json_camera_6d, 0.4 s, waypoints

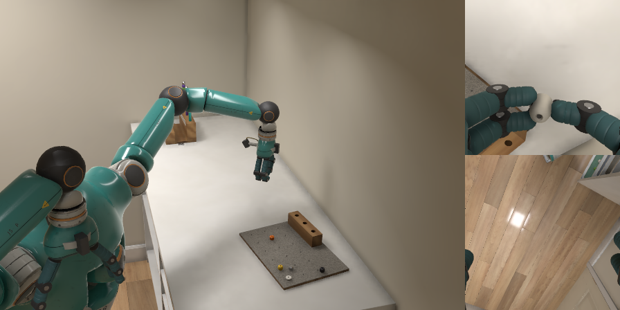R -263 233 920, -1 90 43, 72 -29 63, 126, tips 0 -75 146, 12 74 147, -12 74 147. L 110 78 1801, -1 91 42, 41 -38 83, 10, tips 0 15 129, 12 -13 131, -12 -12 130. Base. Camera 1772, 0 -90 -43
{"right": {"position": [-0.263, 0.233, 0.920], "rotation": [-0.694, -0.316, 0.647, 0.720, -0.293, 0.629], "gripper": 0.126, "thumb": [0.000, -0.075, 0.146], "index": [0.012, 0.074, 0.147], "middle": [-0.012, 0.074, 0.147]}, "left": {"position": [0.110, 0.078, 1.801], "rotation": [-0.913, -0.180, 0.365, 0.407, -0.383, 0.829], "gripper": 0.010, "thumb": [0.000, 0.015, 0.129], "index": [0.012, -0.013, 0.131], "middle": [-0.012, -0.012, 0.130]}, "base": [0.000, 0.000, 0.000]}

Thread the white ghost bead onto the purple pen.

{"right": {"position": [-0.263, 0.233, 0.920], "rotation": [-0.694, -0.316, 0.647, 0.720, -0.293, 0.629], "gripper": 0.126, "thumb": [0.000, -0.075, 0.146], "index": [0.012, 0.074, 0.147], "middle": [-0.012, 0.074, 0.147]}, "left": {"position": [0.111, 0.078, 1.800], "rotation": [-0.913, -0.180, 0.365, 0.407, -0.383, 0.829], "gripper": 0.000, "thumb": [0.000, 0.012, 0.128], "index": [0.012, -0.010, 0.130], "middle": [-0.012, -0.011, 0.130]}, "base": [-0.009, 0.011, 0.000]}
